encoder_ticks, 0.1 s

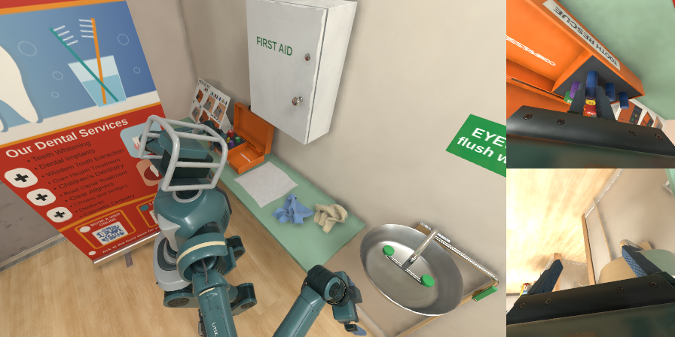R joints 100 90 -78 120 -105 86 -132, 430 -450 181, 54 -20 -82, 35 94 0, 110. L joints 87 130 -84 133 70 -74 55, 233 561 85, 33 38 -86, -76 65 0, 19. Torso joints 267. Base. Camera 117 -575 935, 18 70 -69, 96 -28 -4
3185,3077,1162,3411,850,3026,547,110,3039,3533,1097,3564,2843,1210,2678,19,267,0,0,2048

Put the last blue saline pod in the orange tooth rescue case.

3185,3077,1162,3411,850,3026,547,110,3037,3533,1087,3565,2835,1218,2682,14,267,0,0,2048
